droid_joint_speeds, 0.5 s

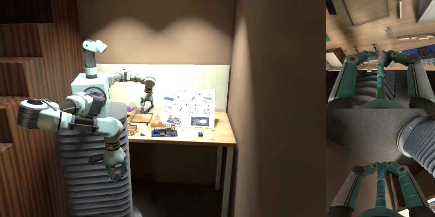R joints 67 123 -82 134 -114 86 84, 149 -517 170, 1 -1 -100, 14 99 -1, 0, tips 0 -7 146, 7 5 146, -6 5 146. L joints 74 70 -78 124 -135 127 13, 332 361 147, -20 9 -98, 98 5 -20, 30, tips 0 25 146, 16 -9 145, -22 -13 146. Torso joints 410. Base. Camera 226 -1427 810, 13 93 -34, 99 -14 -1

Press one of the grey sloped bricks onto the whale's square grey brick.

[0.00, 0.01, 0.00, 0.00, 0.00, 0.00, 0.00, 1.00, 0.000, 0.000, 0.000, 0.000, 0.000, 0.000, 0.000, 0.000, 0.000, -0.08, -0.68, 0.18, -0.66, -0.07, 0.03, 0.97, 0.89, 0.000, 0.000, 0.000, 0.000, 0.000, 0.000, 0.001, -0.003, 0.000, 0.000, 0.000, 0.000, 0.000]
